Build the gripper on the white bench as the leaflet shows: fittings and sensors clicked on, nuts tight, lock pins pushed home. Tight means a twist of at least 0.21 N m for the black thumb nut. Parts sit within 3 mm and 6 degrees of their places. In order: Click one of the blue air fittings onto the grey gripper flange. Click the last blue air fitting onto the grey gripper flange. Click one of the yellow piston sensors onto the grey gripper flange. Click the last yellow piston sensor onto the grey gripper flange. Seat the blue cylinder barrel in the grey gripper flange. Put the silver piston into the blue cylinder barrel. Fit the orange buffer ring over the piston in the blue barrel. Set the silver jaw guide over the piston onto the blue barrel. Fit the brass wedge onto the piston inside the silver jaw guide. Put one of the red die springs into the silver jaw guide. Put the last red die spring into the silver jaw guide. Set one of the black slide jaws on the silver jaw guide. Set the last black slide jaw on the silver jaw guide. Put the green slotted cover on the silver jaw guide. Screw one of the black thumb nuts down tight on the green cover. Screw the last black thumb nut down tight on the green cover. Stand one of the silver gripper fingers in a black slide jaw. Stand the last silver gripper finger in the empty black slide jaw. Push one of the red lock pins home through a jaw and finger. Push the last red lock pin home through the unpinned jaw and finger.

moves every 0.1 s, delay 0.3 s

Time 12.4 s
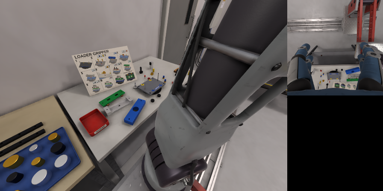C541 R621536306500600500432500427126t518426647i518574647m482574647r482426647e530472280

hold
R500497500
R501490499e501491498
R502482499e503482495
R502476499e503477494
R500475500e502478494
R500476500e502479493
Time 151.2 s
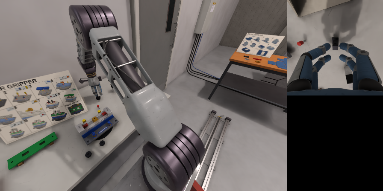C541 R409628399500600499463501593020t518482646i518518647m482518647r482481646e462514341

Rt500504500i500497500m500494500r500505500
Rt500499500i500499499m500494499r500505500
Rm500494500r500505500
Ri500499499r500505500
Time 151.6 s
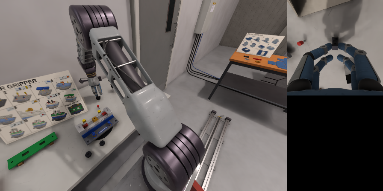C541 R409628399500600499463501593012t518486646i518514647m482512647r482487647e462514341

Rr500505500
Rt500509497i500487495m500489494r500511495
Rt500517492i500476488m500478486r500522487
Rt500523489i500468482m500469479r500530480
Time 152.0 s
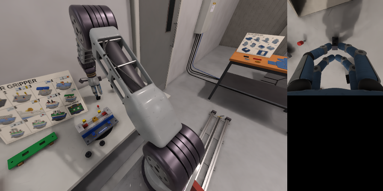C541 R409628399500600499463501593013t518485647i518514647m482506647r482492647e462514341

Rm500471481r500529481
Rm500471481
hold
hold
R501486497501499500500
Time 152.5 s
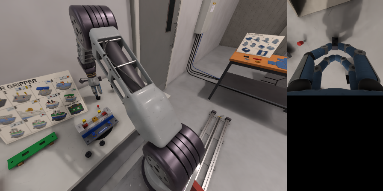C541 R409629399500600499463501593008t518488646i518512646m482504646r482494646e462514341

R503473491501498501500
R507469475502496502500
R511475460502493502500
R514477451503491502500
R515480449503490503500
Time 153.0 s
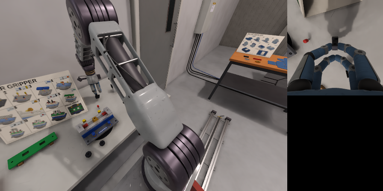C541 R409622397499600500461500592008t518488646i518512646m482504646r482494646e463510338

R516482448503490503500
R515482448503491502500
R515482448504491502500
R515482448504491502500
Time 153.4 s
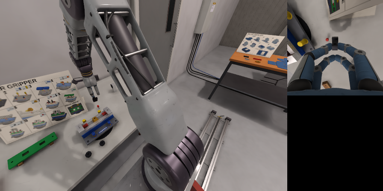C541 R415613376495600504450494586008t518488646i518512646m482504646r482494646e471494324

R516482448504490502500
R515482448503490502500
R515482448503491502500
R514486451503492502500
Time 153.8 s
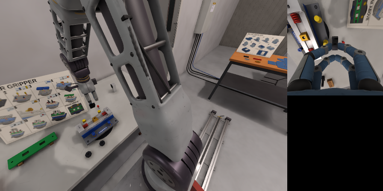C541 R422605355491599510439487578008t518488646i518512646m482504646r482494646e482482307

R510499463503493502500
R506511478502495501500
R503512490
R502506496
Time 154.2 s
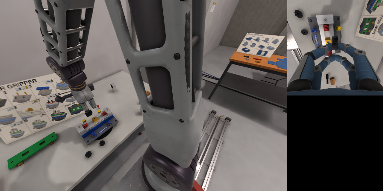C541 R428599334486598514430480569008t518488646i518512646m482504646r482494646e495475291

hold
hold
hold
hold
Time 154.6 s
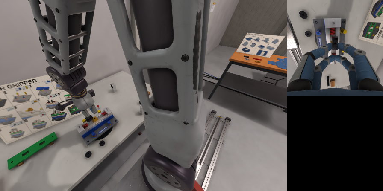C541 R429603330485598515428479566008t518488646i518512646m482504646r482494646e496474289

hold
R500501499501500500500
R500503499
R500508499501500500500
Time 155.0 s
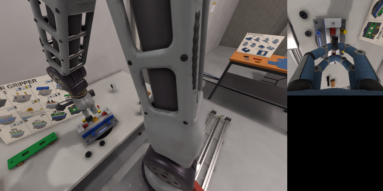C541 R429603330485598515428479566008t518488646i518512646m482504646r482494646e496474289

R500511499
R500510499
R500508499
R499505500
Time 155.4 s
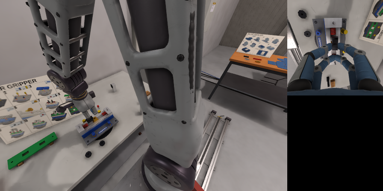C541 R429606330486598516428479566008t518488646i518512646m482504646r482494646e495474289

R499503500
hold
R501500499
R502499498
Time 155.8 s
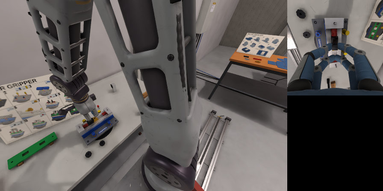C541 R429609330486598516428479566008t518488646i518512646m482504646r482494646e492475291

R502499497
R500501499499500498500
R498502501497500496500
R495502505494500493500
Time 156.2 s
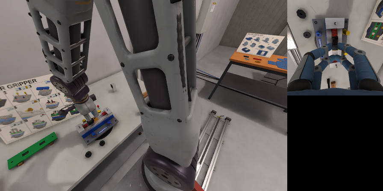C541 R429609329486598516428479566008t518488646i518512646m482504646r482494646e492475291

R493501506491500490500
R493501506490500490500
R495501505492500492500
R497501503496500496500
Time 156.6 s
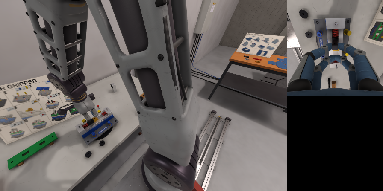C541 R428610330493599510427488567008t518488646i518512646m482504646r482494646e489476292

hold
hold
R500501500
hold
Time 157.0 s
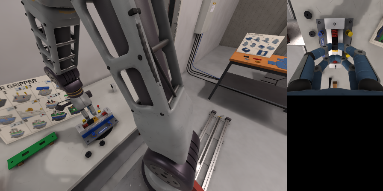C541 R427610331502600501426501567008t518488646i518512646m482504646r482494646e483479298

hold
R500501500t500516492i500476488m500477486r500522487
Rt500506498i500491497m500492496r500508496
Rt500499500i500500501m500501500r500500501
Ri500501500r500499500
Rt500499500
Ri500500499m500500499r500500499
Rt500497499i500502499m500502499r500498499
Rt500493500i500506500m500507500r500493500
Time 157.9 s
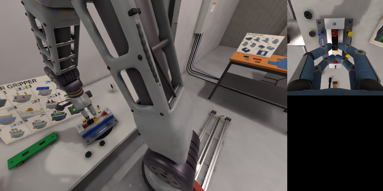C541 R426610331502600501426501567011t518486646i518514647m482506646r482493647e483479298

Rt500493500i500507500m500511500r500490500
Rt500496501i500504501m500510501r500491501
R500498500m500507501
R500487500i500501500m500505500r500496500
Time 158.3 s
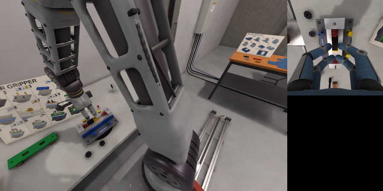C541 R427610331502600501426501567016t518483646i518516646m482508646r482491646e482480298

R503476502m500503500r500497500
R514475511
R526482521
R536494529499501500500
